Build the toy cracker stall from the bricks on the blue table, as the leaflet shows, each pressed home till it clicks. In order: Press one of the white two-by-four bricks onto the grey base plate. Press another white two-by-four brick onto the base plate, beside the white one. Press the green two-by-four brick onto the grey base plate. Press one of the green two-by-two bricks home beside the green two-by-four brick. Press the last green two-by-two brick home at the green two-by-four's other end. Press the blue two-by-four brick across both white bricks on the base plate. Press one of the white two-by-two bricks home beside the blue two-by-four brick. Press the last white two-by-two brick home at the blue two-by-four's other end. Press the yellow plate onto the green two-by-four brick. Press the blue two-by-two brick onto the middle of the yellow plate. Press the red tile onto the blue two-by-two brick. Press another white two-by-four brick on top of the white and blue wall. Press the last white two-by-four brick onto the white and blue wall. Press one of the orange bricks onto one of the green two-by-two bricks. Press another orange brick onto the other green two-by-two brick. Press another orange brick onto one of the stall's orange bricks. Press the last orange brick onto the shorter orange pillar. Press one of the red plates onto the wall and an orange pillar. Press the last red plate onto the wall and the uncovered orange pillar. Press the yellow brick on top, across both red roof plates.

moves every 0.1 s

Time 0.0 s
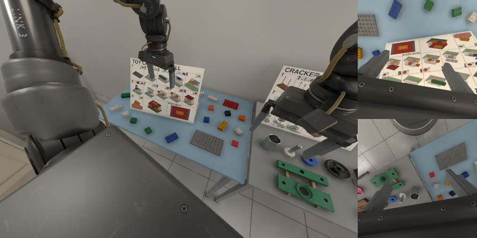C550 R561566288500600500421500562110e579466230 L480575367500600500421500562110e424489342

hold
R500499500 L500499500
R500495500e500495500 L500495500e500495500
R500490500e500490500 L500490500e500490500
R500485500e500485500 L500485499e500485500
R500481499e500482500 L500481499e500482500
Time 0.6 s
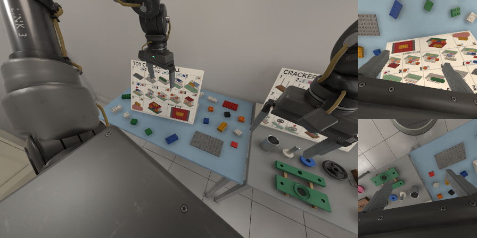C550 R561565289500600500421500562110e579466229 L480574367500600500421500562110e424489342

R500477499e500479499 L500477500e500479499
R500473500e499477497 L500473500e500476498
R500476500e499478499 L500476499e500477499
R500477500e500478499 L500477500e500478499
R500480500e501479501 L500480500e500479500
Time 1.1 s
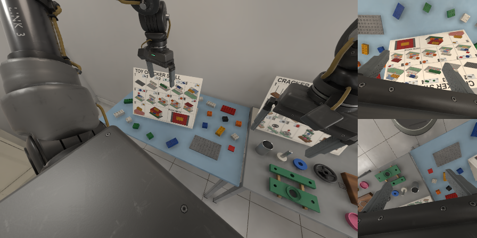C550 R561564288500600500421500562110e579465229 L480573367500600500421500562110e424489342

R500479500e500479500 L500479500e500479500
R500480499e500479500 L500479500e500479500
R500479499e500479500 L500478500e500479500
R500479500e500479501 L500479500e500479500
R500478500e500479500 L500479500e500479500
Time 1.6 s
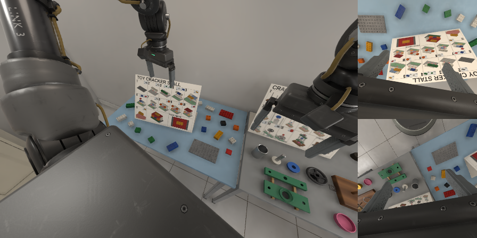C550 R561564288500600500421500562110e579465229 L480573367500600500421500562110e424489342

R501479500e500479500 L500480500e500479500
R500480500e500479501 L500480500e500479501
R500480500e500479501 L500479499e500479501
R500478500e500479500 L500478499e500479500
R500478500e500479499 L500478500e500479499
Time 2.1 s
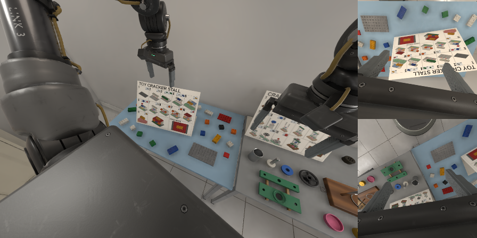C550 R561564288500600500421500562110e579465229 L480573367500600500421500562110e424489342

R500480500e500479500 L500480500e501479500
R500479499e500479500 L501478500e500479500
R500479499e500479500 L500479500e500479500
R500479500e500479500 L500479500e500479500
R500479500e500479501 L500479500e500479500
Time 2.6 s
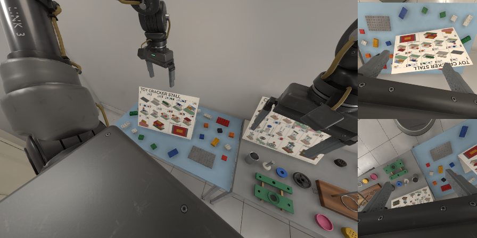C550 R561564288500600500421500562110e579465229 L480573367500600500421500562110e424489342

R500480500e500479501 L500479500e500480501
R500479500e500478500 L500479500e500479500
R500480500e500479501 L500481499e500479501
R500483500e501480503 L500484499e500481502
R500489499e501485503 L500488500e500486503
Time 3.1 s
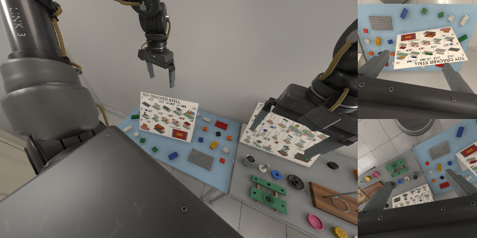C550 R561564289500600500421500562110e579464229 L480574367500600500421500562110e424488342

R501494500e501491501 L500493500e500492501
hold
R500499500
hold
hold
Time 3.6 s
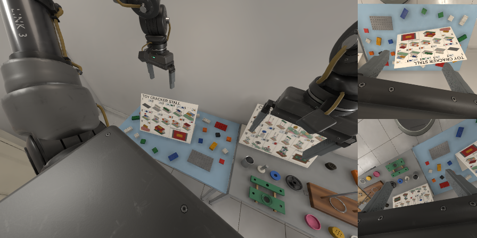C550 R561566288500600500421500562110e579466230 L480575367500600500421500562110e424489342

hold
hold
L499499501
L496499502500501500500
L492499502501501499500
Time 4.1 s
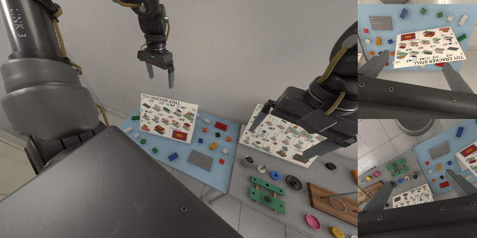C550 R561566288500600500421500562110e579466230 L479574367500600500422500562110e423490342

L488498502501502498500
L485497503501503498500e484501493
L482498504501503498500e483500491
L479499504501504498500e479502491
L477500504501505497500e475506491
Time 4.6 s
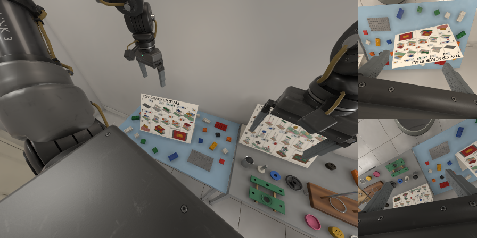C550 R561566288500600500421500562110e579466230 L470574369504600502426502567110e414491339

L476501503501505497500e473508490
L474503501501506496500e471511489
L473505500500508496500e470513489
L474508498500509495500e469517489
L476511497500510494500e469521489
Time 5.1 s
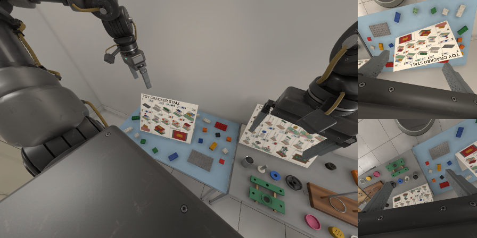C550 R561566288500600500421500562110e580466230 L456577369513599501436508576110e398498333

L479514495500512494500e469524490
L483518493501514493500e471528491
L487521491501515492500e472531492
L492523489500517492500e474535495
L498524488501520491500
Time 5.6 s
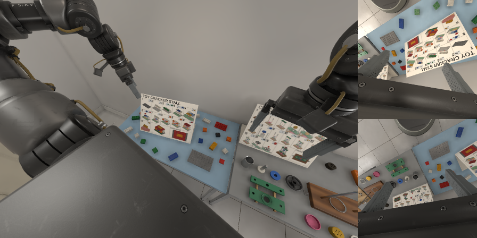C550 R561566288500600500421500562110e580466230 L449587365528596496462515591110e383514329

L505526486501522490500e483540501
L512526485502524490500e488541505
L518526484503525490500e494541509
L524525483504528489500e498541512
L529522482505529489500e504541516
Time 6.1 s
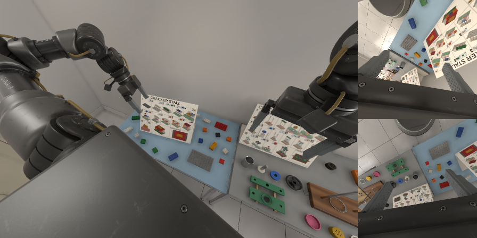C550 R561566288500600500421500562110e580466230 L458601357542590485510512599110e377535332

L533519481507531488500e510539518
L536516481508533488500
L537513480509534489500
L537511479510535490500e524525526
L536507480512535490500e527516526
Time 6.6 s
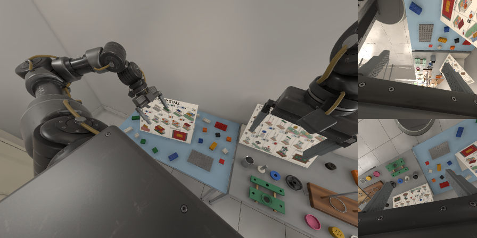C550 R561566288500600500421500562110e579466230 L475608347546584472562493578110e386553343

L535503481513536490500e531508527
L531502481513536491500e532502525
L527501483514535492500e533499524
L523499485515535493500e534494523
L520498486515534495500e535486522
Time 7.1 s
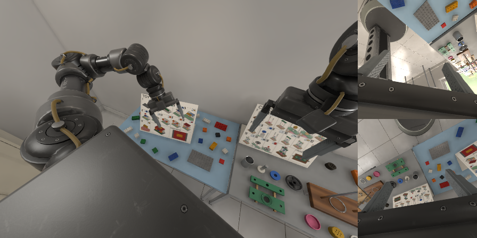C550 R561566288500600500421500562110e579466230 L492609337536587465593466512110e404554356

L516498489515533496500e534481518
L512497492514532497500e532479515
L508496495514531498500e531474511
L505497498514529500500e529472510
L502496501514527501500e527473507
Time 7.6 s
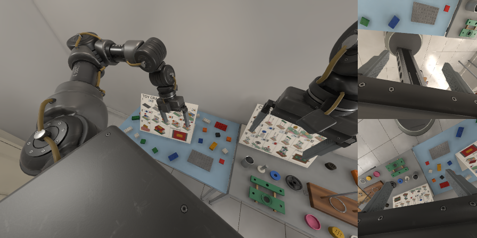C550 R561566288500600500421500562110e579466230 L497608335521594473581468452110e421542364

L500495503513525501500e524472503
L498494505512523502500e520471501
L497494506511522503500e520470499
L496494507511519503500e518472497
L495494508510517504500e515474497
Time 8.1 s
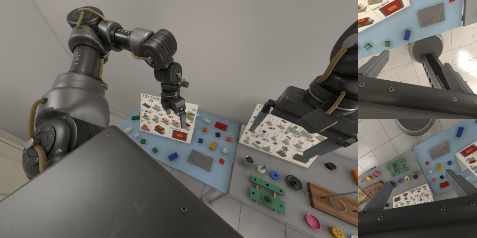C550 R561566288500600500421500562110e579466230 L495605338509599488556485418110e431527365

L494494507508514504500e512477496
L495494507507512503500e510480495
L495494507506511503500e507483496
L496495506505509503500e507486496
L497496504504506502500e505490497
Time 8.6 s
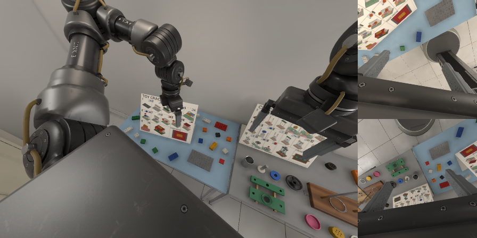C550 R561566288500600500421500562110e579466230 L493602342501600498539498408110e436517362

L498497503503504502500e504492498
hold
hold
hold
B500500498
B501500493
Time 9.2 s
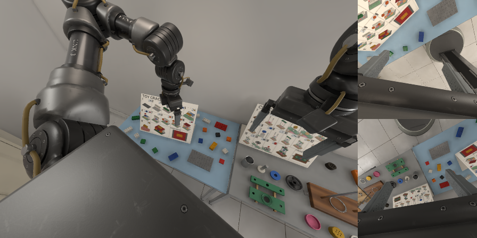C550 R561566288500600500421500562110e579466230 L492602342500600500536500407110e438515362

B501500486
B501500479
B502500472
B503500466
L501500500 B504500460
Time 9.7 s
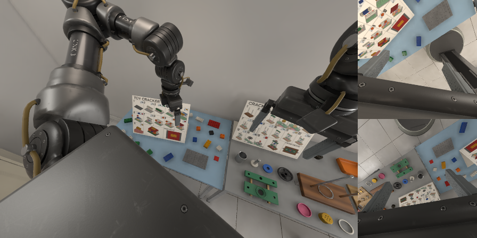C550 R561566288500600500421500562110e579466230 L492602342500600500536500407110e438515362

R501500500 B504500453
B504500447
L501499500 B504500442
R501499498 L501499499 B505500438
L501499499 B506500433
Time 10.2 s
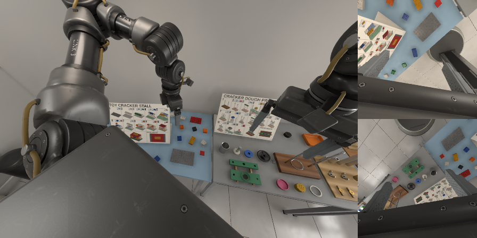C550 R562565288500600500421500562110e580466229 L492601342500600500536500407110e438515362

R501500499 L501500499500501500500 B506500429
L501500500 B506500425
B506500422
B507500419
B507499418
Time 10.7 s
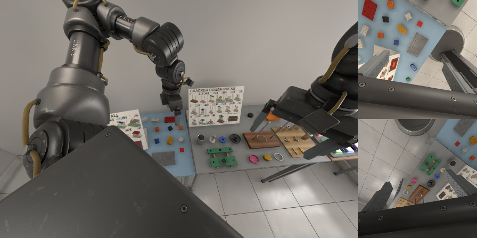C550 R562565288500600500421500562110e580466229 L493602342500600500536500407110e438515362

B507499415
B507499415
B507499414
B507499415
B507499414
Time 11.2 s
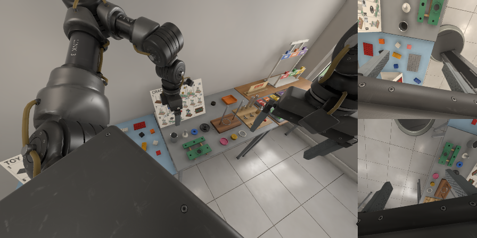C550 R562565288500600500421500562110e580466229 L493602342500600500536500407110e438515362

B507499417
B507499418
B507499421
B506500424
B506500428
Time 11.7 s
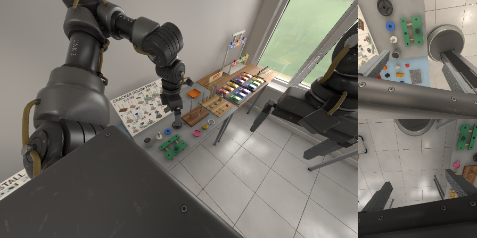C550 R562566288500600500421500562110e579466229 L492602342500600500536500407110e437515362

B505500431
B505500435
B505500440
B505500445
B504500451
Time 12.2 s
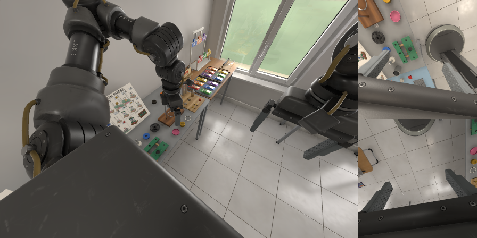C550 R562565288500600500421500562110e579466229 L493601342500600500536500407110e438515362

R499500500 B503500457
B503500464
B503500470
L499500500 B502500476
L499500500 B501500483
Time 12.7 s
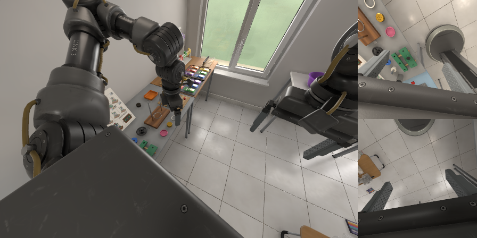C550 R562566288500600500421500562110e579466230 L493601342500600500536500407110e438515362

R499500501 L498500500500499500500 B501500490
B499500496
B491500500
B478500501
B465500501
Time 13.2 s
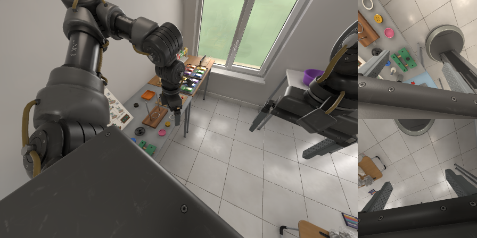C550 R561566288499600500421500562110e578466228 L492602342499600499536500407110e436515360

B453500500
B445500500
B440500500
B436500500
B439500500
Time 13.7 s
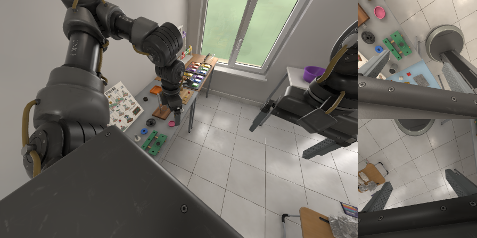C550 R561565289500600500421500562110e580466230 L492601342500600500536500407110e438515362

R501500501 B442500500
B450500500
B460500500
B473500500
B486500500
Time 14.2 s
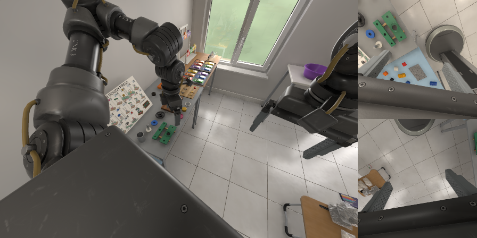C550 R562565289500600501421500562110e580466231 L492601343500600500536500407110e439515363

B496500504
B498500513
B496499525
B493499537
R494498497 L495498497 B490499548
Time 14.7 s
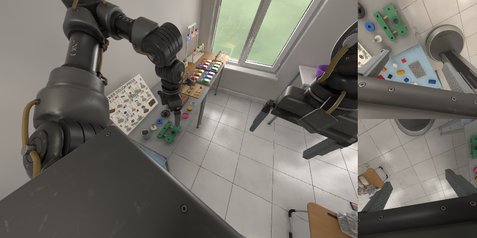C550 R561566288499600500421500562110e578466230 L492602342499600499536500407110e433515360

L496499498 B488499557
B487499565
B485499571
L500500500 B484498575
R499499499 B484498577
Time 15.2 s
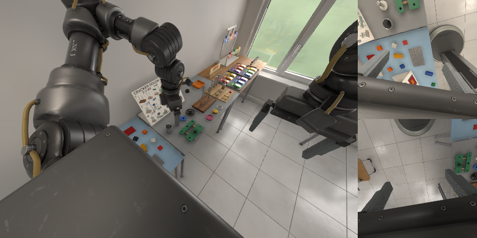C550 R561566288500600500421500562110e579466229 L492602342500600500536500407110e436515361

B484498579
B484498575
B484498573
B486499567
B488499560
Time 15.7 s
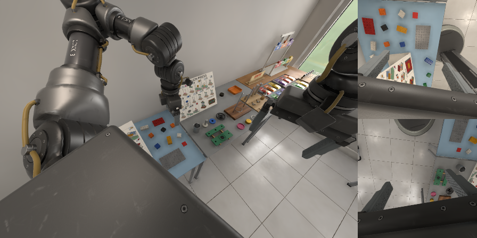C550 R561565289500600500421500562110e580466230 L492602342500600500536500407110e437515362

B489499552
L502500500 B491499544
B494499533
R502500499 B496499521
hold
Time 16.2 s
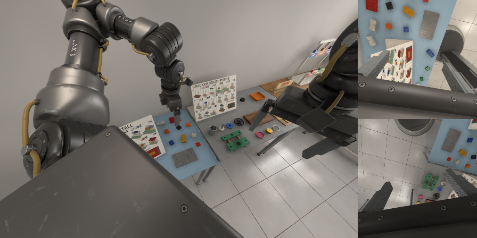C550 R561565289500600500421500562110e580466230 L492601342500600500536500407110e438515362

L503500500
hold
hold
hold
hold
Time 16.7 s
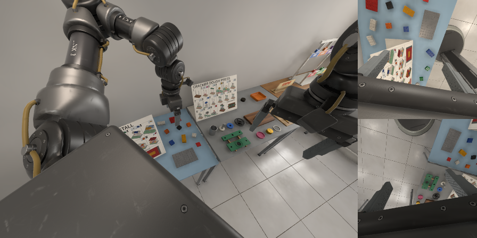C550 R561565288500600500421500562110e579466230 L492602342500600500536500407110e437515362

L497506505500500500460e497500500 B500500500
L495514511500501500460e494503500
L491524520500502500460e489513503
L487532527500502500460e485524506
L484538532500502500460e482530507
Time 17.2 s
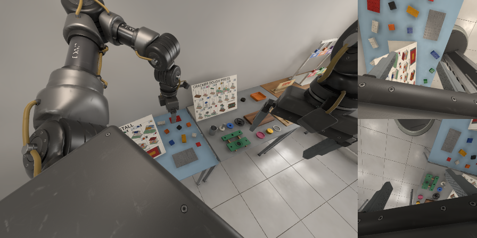C550 R561565289500600500421500562110e579466230 L488611350500600499534500406078e433520363

L482541535501502500473e481534506
L482542535501502500500
L482542535501502500500
L483542535501503500500
L483542535501503499500
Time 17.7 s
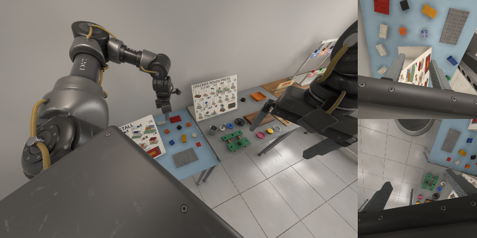C550 R561565288500600500421500562110e579466230 L480631366499600499531500405051e426537365

L483542535501502499500e488534500
L482543536500502500500
L482543536500503500500
L483542535501503499500
L484542535501502499500
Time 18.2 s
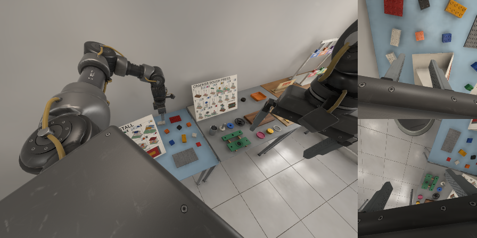C550 R561565288500600500421500562110e579466229 L470655387500600499526499403051e425551366

L484542534501502500500
L485544532501503500500
L486547529501503499500
L490545522501502499500
L494540515501502500500
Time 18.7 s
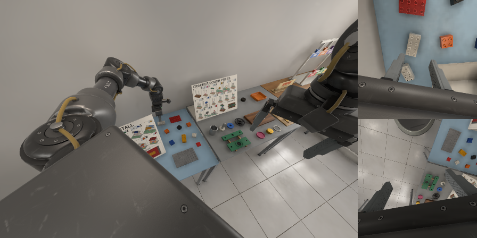C550 R561565288500600500421500562110e579466229 L462679402500600499522499402051e434566367

L498532508
L501522503
L501512500
hold
hold
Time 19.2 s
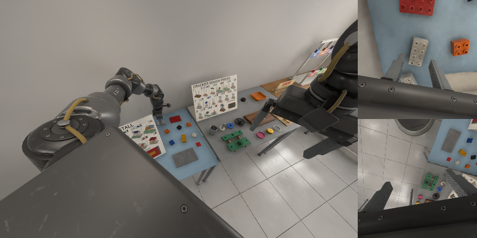C550 R561565288500600500421500562110e579466229 L461689404499600500521500402051e440574366

hold
L503507500500500499500
L505514501
L504519501
L502518501500500500466
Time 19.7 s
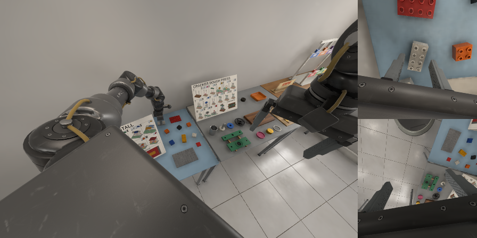C550 R561565289500600500421500562110e579466229 L462693405500600500521500402051e443579365

L500514499
L500508499
hold
hold
hold
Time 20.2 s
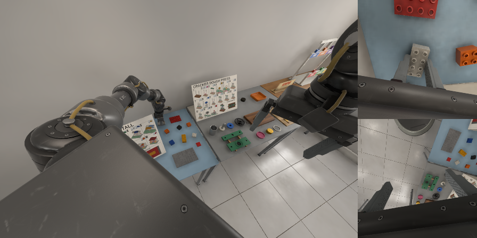C550 R561565289500600500421500562110e579466230 L462698405500600500521500402031e445582364

hold
hold
L500493500
L501484498
L505474490500499500500
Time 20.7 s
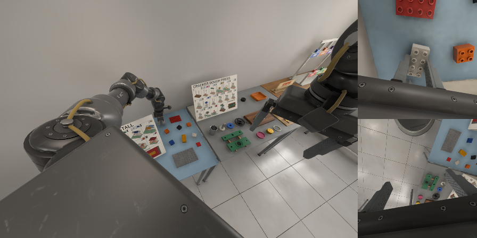C550 R561565288500600500421500562110e579466229 L462695404500600500521500402031e443579365

L511472478500498500500
L519480464500497500500
L524493454500496500500
L527500450499496500500
L527502451499497500500
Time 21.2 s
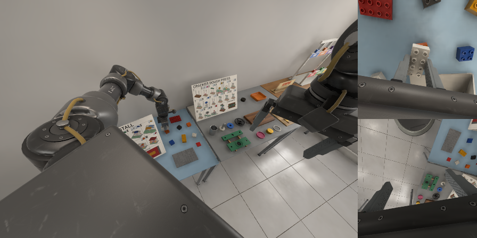C550 R561565289500600500421500562110e579466230 L474687383500600500527500404031e435572366

L528502450499497500500
L527501449500496500500
L528500449500496500500
L526501449500497500500
L527502450499497500500
